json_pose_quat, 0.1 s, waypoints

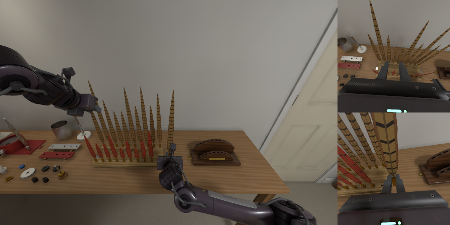R 578 -2 127, 86 2 -50, 0 -100 -4, 11. L 588 309 391, 70 0 -71, -1 -100 0, 28. Base. Head 0 31. Camera 145 2 651, 85 0 -53, 0 -100 0
{"right": {"position": [0.578, -0.002, 0.127], "rotation": [0.018, -0.867, 0.012, -0.498], "gripper": 0.011}, "left": {"position": [0.588, 0.309, 0.391], "rotation": [0.001, 0.924, -0.003, 0.381], "gripper": 0.028}, "base": [0.000, 0.000, 0.000], "head": [-0.001, 0.549]}

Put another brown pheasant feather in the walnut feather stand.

{"right": {"position": [0.592, -0.053, 0.138], "rotation": [0.001, -0.866, 0.003, -0.500], "gripper": 0.007}, "left": {"position": [0.600, 0.324, 0.383], "rotation": [-0.004, 0.923, -0.006, 0.384], "gripper": 0.029}, "head": [-0.006, 0.552]}
